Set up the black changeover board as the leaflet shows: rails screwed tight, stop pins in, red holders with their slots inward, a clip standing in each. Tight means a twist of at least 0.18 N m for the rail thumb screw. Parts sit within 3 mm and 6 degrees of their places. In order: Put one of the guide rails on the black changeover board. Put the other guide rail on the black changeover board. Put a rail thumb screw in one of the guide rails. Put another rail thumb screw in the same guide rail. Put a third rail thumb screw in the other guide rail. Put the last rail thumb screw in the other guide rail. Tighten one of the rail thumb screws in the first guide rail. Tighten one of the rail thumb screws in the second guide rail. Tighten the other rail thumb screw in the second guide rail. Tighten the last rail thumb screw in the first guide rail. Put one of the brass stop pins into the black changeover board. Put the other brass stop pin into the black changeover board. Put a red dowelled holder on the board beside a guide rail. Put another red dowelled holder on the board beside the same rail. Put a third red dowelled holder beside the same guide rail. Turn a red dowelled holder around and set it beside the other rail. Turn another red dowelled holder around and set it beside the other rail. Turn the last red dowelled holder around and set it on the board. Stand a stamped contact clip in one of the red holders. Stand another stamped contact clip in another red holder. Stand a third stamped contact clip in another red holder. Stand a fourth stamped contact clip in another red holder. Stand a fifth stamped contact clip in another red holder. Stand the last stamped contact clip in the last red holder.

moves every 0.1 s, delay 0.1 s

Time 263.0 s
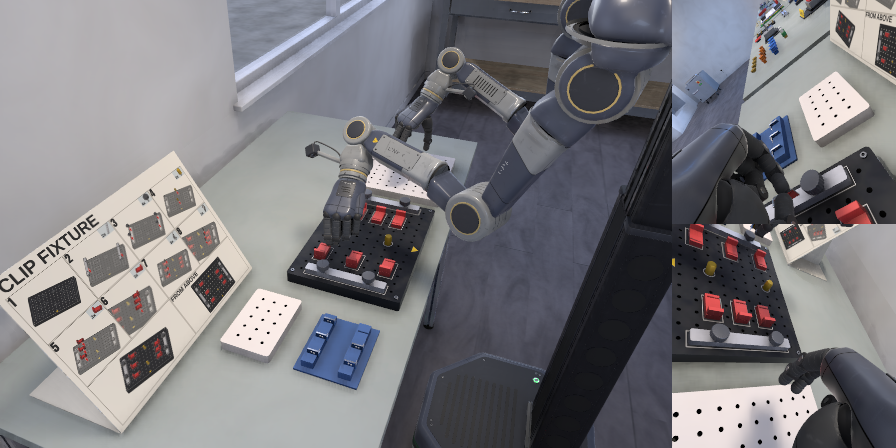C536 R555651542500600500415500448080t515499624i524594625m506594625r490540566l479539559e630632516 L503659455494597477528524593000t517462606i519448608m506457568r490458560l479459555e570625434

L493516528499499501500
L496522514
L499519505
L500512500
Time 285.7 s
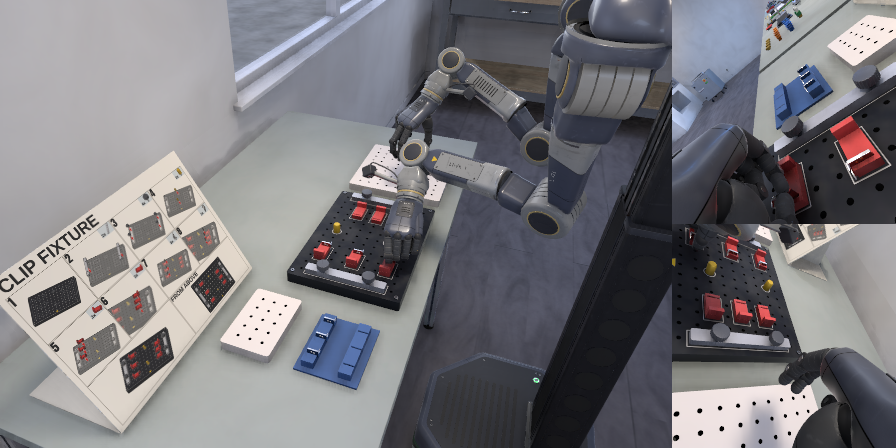C536 R556651542500600500415500448080t515499624i524594625m506594625r490540566l479539559e630632516 L535672453492597475527526593000t518462606i519447608m507456569r490459561l478460555e607627441

hold
L501500500
L502500500
hold
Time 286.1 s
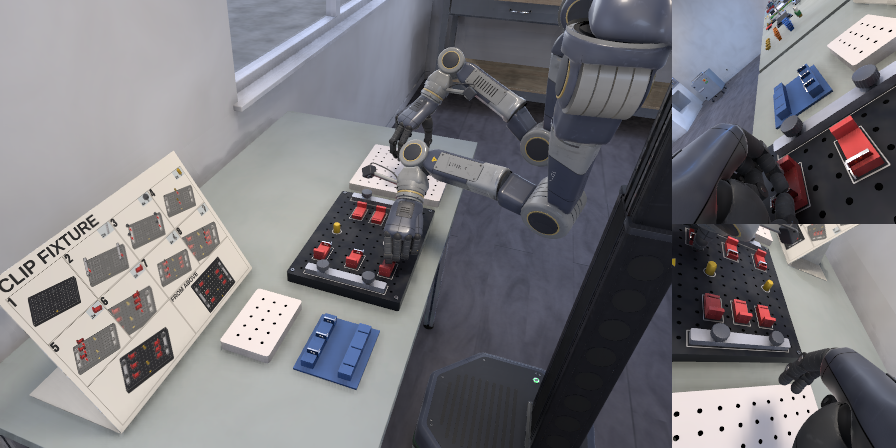C536 R556651542500600500415500448080t515499624i524594625m506594625r490540566l479539559e630632516 L535672453492597476527526593000t518462606i519447608m507456569r490459561l478460555e607627441

L501501499
hold
hold
hold
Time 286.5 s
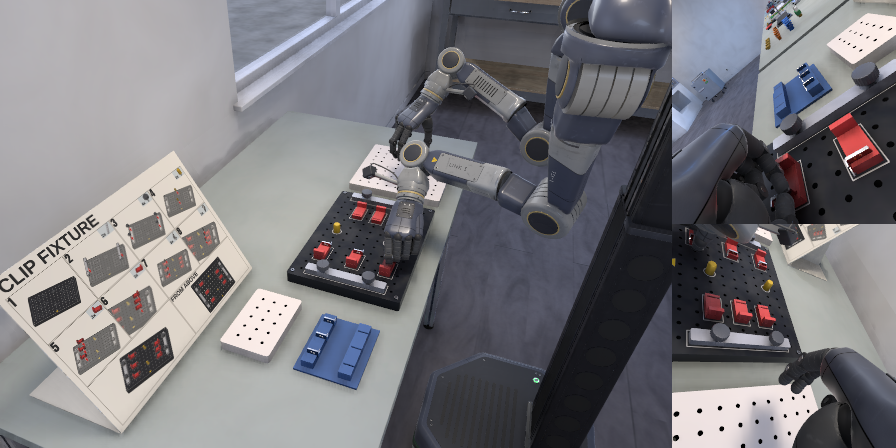C536 R556651542500600500415500448080t515499624i524594625m506594625r490540566l479539559e630632516 L535673453492597476527526593000t518462606i519447608m507456569r490459561l478460555e607627440

hold
L501500499
L501501499i500501500
Lt500499500
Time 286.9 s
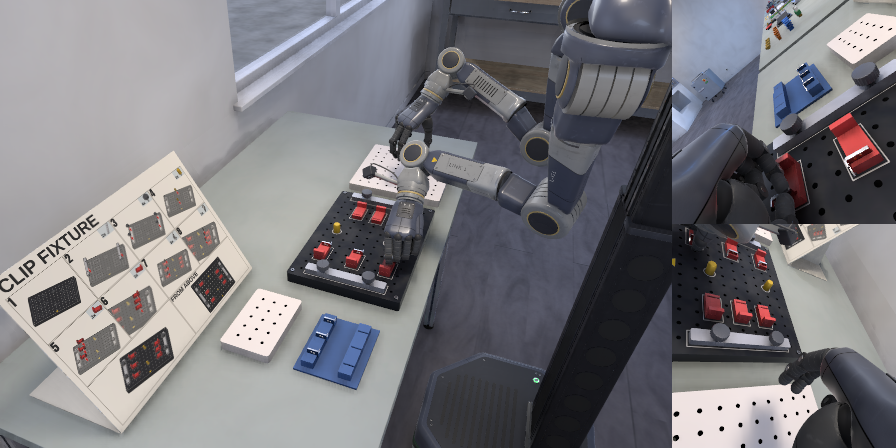C536 R556651542500600500415500448080t515499624i524594625m506594625r490540566l479539559e630632516 L535673453492597476527526593000t518462606i519447608m507456569r490459561l478460555e607627440

Lt500501500i500499500
Lt500503500i500498499
Lt500504500i500497499
Lt500505501i499496500
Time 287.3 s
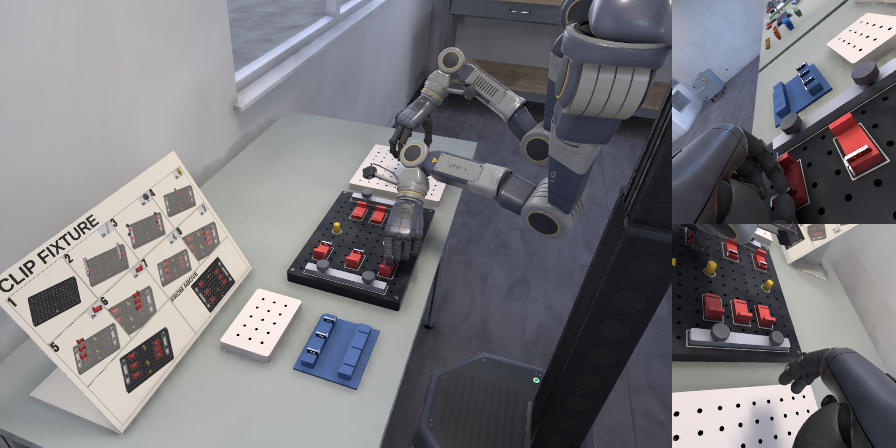C536 R556651542500600500415500448080t515499624i524594625m506594625r490540566l479539559e630632516 L535673453492597476527526593000t518463606i519445608m507456569r490459561l478460555e607627440

Lt500506502i499494500m500500502r500500502l500500502
Lt500506502l501501503
Lt500506501
Lt500500499m499500502r500500502l501501503
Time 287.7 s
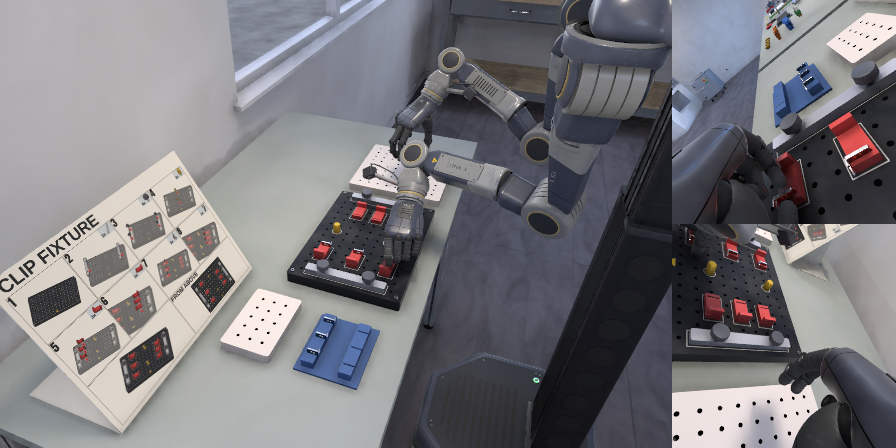C536 R556651542500600500415500448080t515499624i524594625m506594625r490540566l479539559e630632516 L535673453492597476527526593006t518469607i518440608m507456570r490459563l479460557e607627440

L500499498t500497499m499500502r500500502
L500494498m500500502
L500487498m500500502r500501501
L498479496r500501501
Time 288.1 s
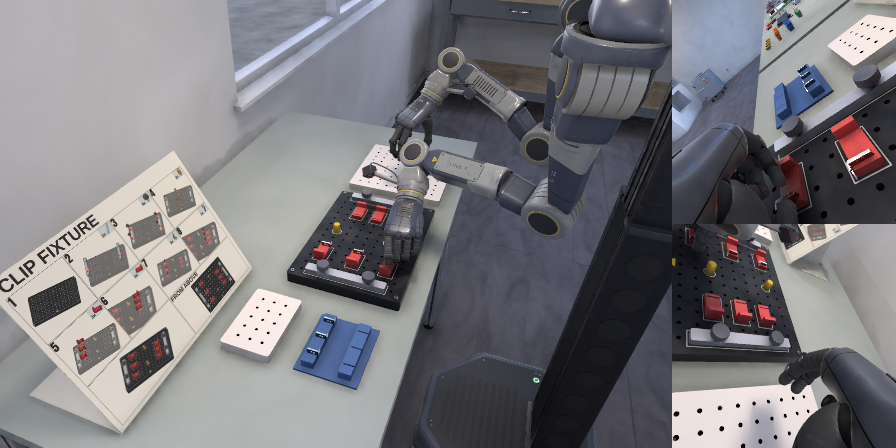C536 R556651542500600500415500448080t515499624i524594625m506594625r490540566l479539559e630632516 L535671452492597476527526593005t518467606i518439608m506456572r490459565l479461560e607627440

L494476491e503498505
L484482478502501499500m500500501e502499503
L474490466503502499500e495502495
L470496460503502499500e490504491
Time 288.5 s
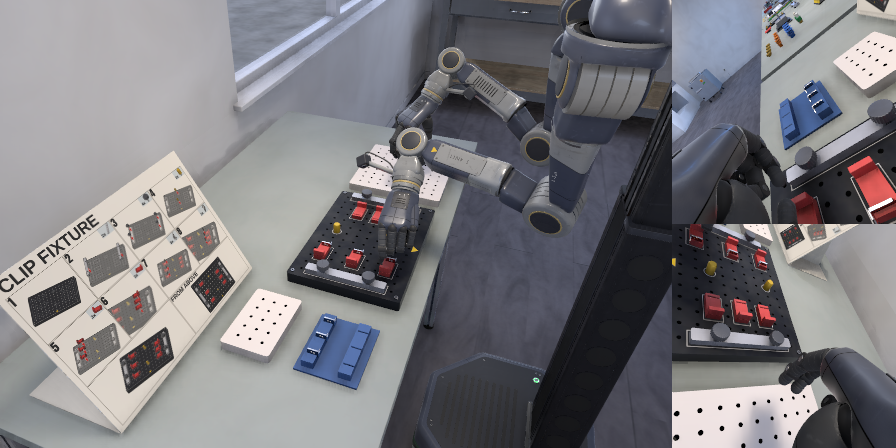C536 R556651542500600500415500448080t515499624i524594625m506594625r490540566l479539559e630632516 L529663446493597478528523593004t518467606i518439608m506456574r490460566l479461560e607627441

L469499459504502499500e489504493
L469500460504502499500e488502498
L470499460503502499500e486501501
L470499461503503500500e483500502
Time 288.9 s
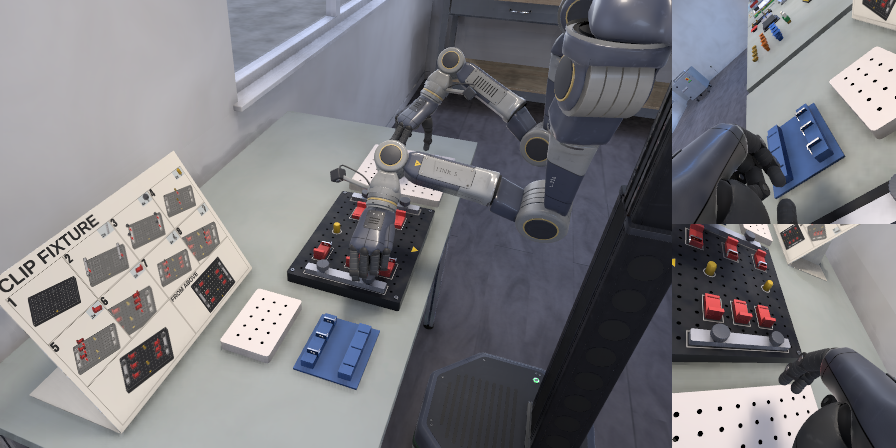C536 R555651542500600500415500448080t515499624i524594625m506594625r490540566l479539559e630632516 L515662428495598483532517593004t518467606i518439608m506456574r490460566l479461560e602628439

L471502463504503500500e481499505
L476511470503502500500
L483520479502501500500
L492520489
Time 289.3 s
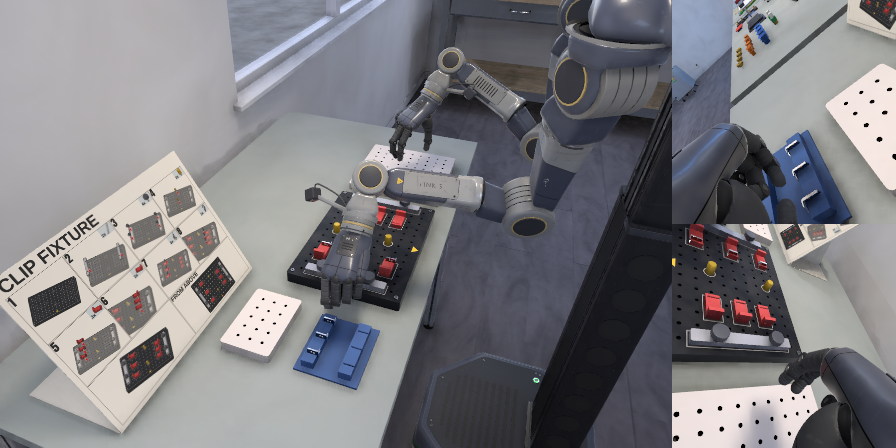C536 R556651542500600500415500448080t515499624i524594625m506594625r490540566l479539559e630632516 L504666414496599488535513593004t518467606i518439608m506456574r490460566l479461560e595628441

L498515497
L501508500
hold
hold
